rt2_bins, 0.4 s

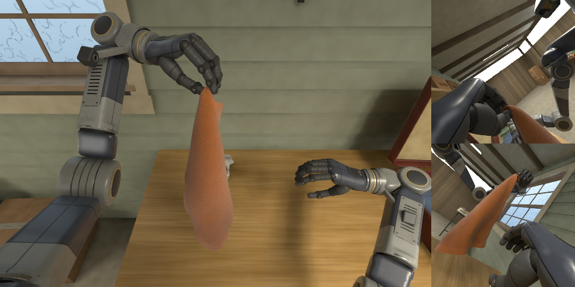R 463 -252 1072, 13 74 -66, 11 65 75, 54, tips 15 12 124, 21 82 126, 4 81 125, -13 82 121, -28 84 110. L 463 15 1363, -33 -63 -70, 33 62 -72, 0, tips 20 -46 121, 20 -62 126, 4 -54 123, -12 -53 122, -27 -55 109. Base. Head 0 40. Camera 120 -1 1526, 76 0 -65, 0 -100 0

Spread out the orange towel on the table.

0 128 128 128 128 128 128 112 128 128 128 128 128 128 128 128 128 128 128 128 128 128 128 128 128 128 128 128 128 255 128 128 128 128 128 128 128 128 128 128 128 128 128 128 128 128 128 128 128 128
